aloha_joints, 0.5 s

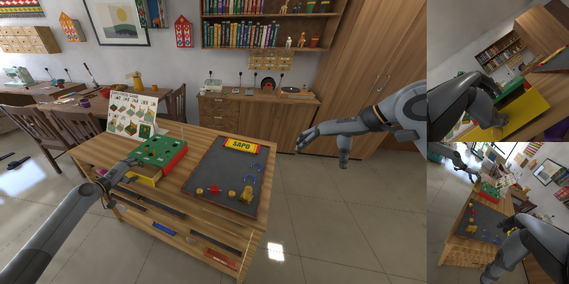R joints 31 61 3 118 91 -94 -10, 519 -260 1163, 1 0 -100, 58 81 1, 96, tips 17 -13 122, 29 106 123, 6 107 125, -18 107 121. L joints -11 43 10 104 94 -22 -49, 587 421 933, 68 -19 -71, -68 19 -71, 44, tips 17 -15 124, 26 -76 125, 6 -76 124, -15 -76 121. Torso joints 689. Base. Head 7 36. Camera 136 11 1461, 81 10 -58, 12 -99 0
[-0.196, 0.758, 0.182, 1.814, 1.635, -0.387, -0.857, 0.46, 0.017, -0.015, 0.124, 0.026, -0.076, 0.125, 0.006, -0.076, 0.124, -0.015, -0.076, 0.121, 0.544, 1.069, 0.061, 2.054, 1.586, -1.646, -0.172, 1.00, 0.017, -0.013, 0.122, 0.029, 0.106, 0.123, 0.006, 0.107, 0.125, -0.018, 0.107, 0.121, 0.689, 0.000, 0.000, 0.000, 0.123, 0.624]

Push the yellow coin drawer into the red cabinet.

[-0.039, 0.763, 0.075, 1.703, 1.551, -0.348, -0.787, 0.42, 0.016, -0.019, 0.123, 0.026, -0.076, 0.125, 0.006, -0.076, 0.124, -0.015, -0.076, 0.121, 0.546, 1.069, 0.060, 2.053, 1.587, -1.647, -0.172, 1.00, 0.017, -0.013, 0.122, 0.029, 0.106, 0.124, 0.006, 0.107, 0.125, -0.018, 0.107, 0.121, 0.689, 0.000, 0.000, 0.000, 0.123, 0.624]
